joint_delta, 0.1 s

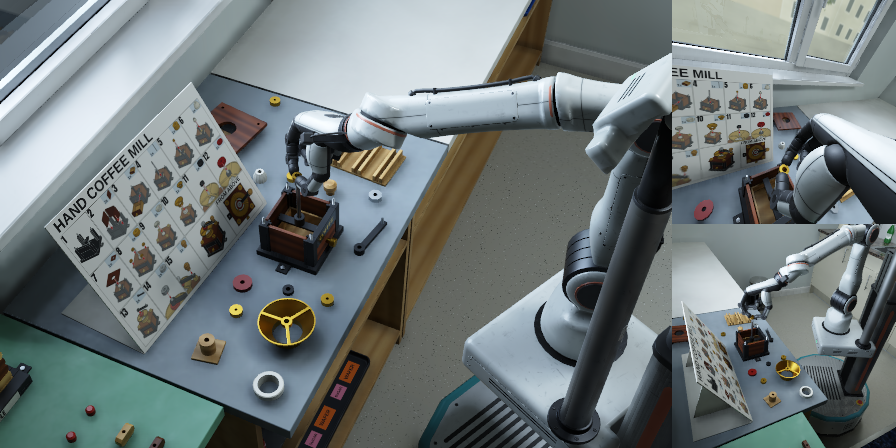R joints -36 -8 117 -47 43 72, 545 287 176, 14 31 -94, 95 -32 3, 4, tips 24 47 154, 26 82 157, 9 63 94, -14 59 83, -31 58 76. Torso joints 346. Base. Camera -440 980 1389, 52 -42 -74, -63 -78 -1

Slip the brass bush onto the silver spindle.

R501502503497495506496t501503499i500497499m500500500r500500500l500501500 B500500500
